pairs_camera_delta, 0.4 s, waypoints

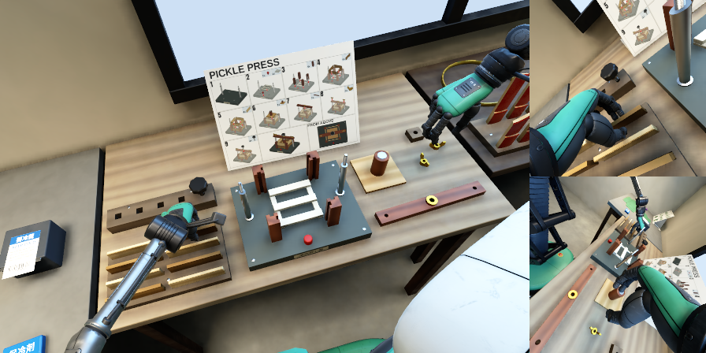R 418 -100 764, 9 58 81, -96 28 -9, 43, tips 15 18 125, 24 76 126, 6 76 126, -10 40 66, -22 39 60. L -182 141 853, 9 59 80, 25 77 -59, 19, tips 15 -30 124, 23 -64 125, 6 -64 125, -10 -40 66, -22 -39 60. Base. Camera 796, -10 -58 -81

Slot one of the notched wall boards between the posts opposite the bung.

R: position x=+0 y=+0 z=+0 rotation rx=+0.7 ry=-0.3 rz=+0.2 grip=+1 thumb thumb_x=-1 thumb_y=-1 thumb_z=+0 little little_x=+0 little_y=+1 little_z=-1 | L: position x=+0 y=+0 z=+0 rotation rx=+0.0 ry=-0.1 rz=+0.2 grip=-10 thumb thumb_x=+0 thumb_y=-6 thumb_z=+0 index index_x=+0 index_y=+5 index_z=+0 middle middle_x=+0 middle_y=+5 middle_z=+0 ring ring_x=+0 ring_y=-1 ring_z=-1 little little_x=+1 little_y=+0 little_z=+0 | base forward=+1 left=+0 turn_left=+0.0
